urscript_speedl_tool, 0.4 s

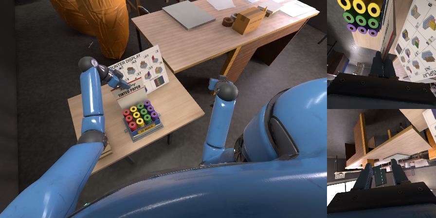R 282 565 505, 16 60 79, -98 0 20, 47. L -201 600 504, 50 84 22, -49 7 87, 7. Base. Camera 1755, 0 86 51, 100 0 0

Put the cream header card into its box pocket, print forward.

speedl(in_tool([0.000, 0.000, 0.000, 0.00, 0.00, 0.00]), a=5) # right
rq_move(128) # right
speedl(in_tool([0.013, -0.031, 0.024, 0.00, 0.00, 0.00]), a=5) # left
rq_move(254) # left
set_base([0.000, 0.000, 0.000])
